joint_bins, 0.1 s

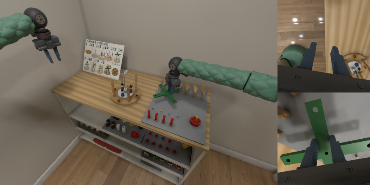R joints 82 30 -92 89 82 -84 -63, 849 -67 86, 0 0 -100, -85 -53 0, 25. L joints 87 76 -74 97 90 -102 -98, 715 629 321, 0 0 -100, 88 -47 0, 31. Torso joints 677. Base. Head 11 40. Camera 147 21 646, 75 15 -65, 19 -98 0

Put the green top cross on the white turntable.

133 122 128 126 132 125 132 0 129 128 128 128 128 127 128 73 126 128 128 128 128 128
